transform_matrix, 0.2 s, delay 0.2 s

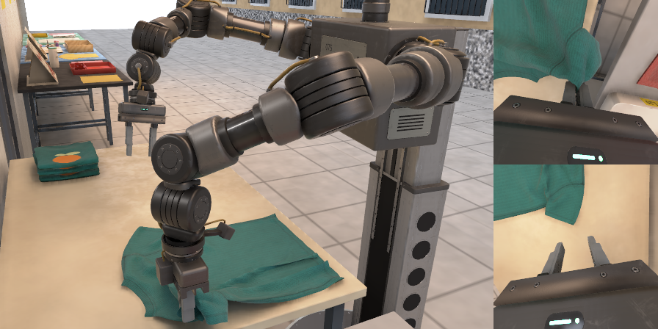R 621 -118 202, 14 28 -95, 98 11 18, 45. L 598 349 62, 0 0 -100, -11 99 0, 4. Base. Camera 701 972 583, -30 -88 -36, -95 31 1
right matrix: -0.150 0.979 0.140 0.621 0.955 0.107 0.277 -0.118 0.256 0.175 -0.951 0.202; gripper: 0.045
left matrix: -0.994 -0.113 -0.003 0.598 -0.113 0.994 -0.001 0.349 0.003 -0.001 -1.000 0.062; gripper: 0.004
base: 0.000 0.000 0.000

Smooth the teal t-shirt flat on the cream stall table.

right matrix: -0.150 0.979 0.140 0.621 0.955 0.107 0.277 -0.119 0.256 0.175 -0.951 0.202
left matrix: -0.994 -0.113 -0.002 0.594 -0.113 0.994 0.002 0.348 0.002 0.002 -1.000 0.057; gripper: 0.001
